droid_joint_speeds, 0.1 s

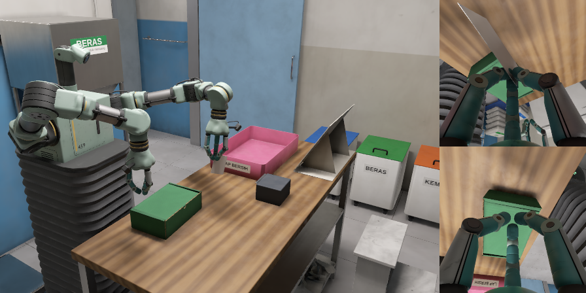R joints 128 24 -128 105 -80 77 60, 468 -123 1042, 0 0 -100, -95 33 0, 8, tips 0 -12 147, 10 6 146, -10 6 147. L joints 103 32 -91 76 -109 110 4, 584 173 1073, 2 -19 -98, 100 -8 3, 0, tips 0 7 147, 6 -5 147, -6 -4 146. Torso joints 361. Base. Camera 1236 -998 1664, -44 81 -38, 88 48 1

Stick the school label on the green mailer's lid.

[0.00, 0.00, 0.00, 0.00, 0.00, 0.00, 0.00, 0.94, 0.000, 0.000, 0.000, 0.000, 0.000, 0.000, 0.000, 0.000, 0.000, -0.18, 0.08, 0.28, 0.06, 0.20, -0.05, 0.67, 1.00, 0.000, 0.000, 0.000, 0.000, 0.000, 0.000, 0.000, 0.000, 0.000, 0.000, 0.000, 0.000, 0.00]
